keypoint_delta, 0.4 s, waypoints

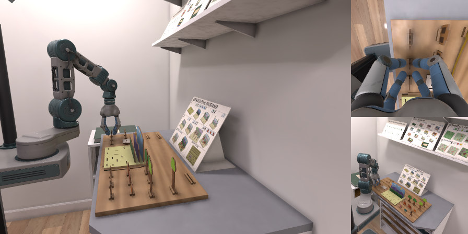R -366 341 1216, 0 100 0, 88 0 -48, 28, tips 0 -24 157, 24 0 157, 0 23 157, -23 0 158. Base. Camera 410, 0 20 98, 100 -1 0

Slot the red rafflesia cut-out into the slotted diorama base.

R501521500503500497495500502t500500500i500500500m500500500r500500500 B500500500
